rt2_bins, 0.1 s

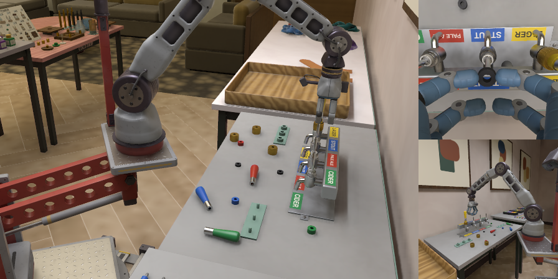R 853 -244 177, 0 0 -100, 57 82 0, 17, tips 18 -17 131, 18 16 131, -18 12 129, -18 -11 130. Base. Camera 130 -1254 700, 29 85 -45, 95 -31 2

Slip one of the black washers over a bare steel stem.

0 129 128 126 128 128 128 252 128 128 128 128 128 128 128 128 128 128 128 128 128 128 128
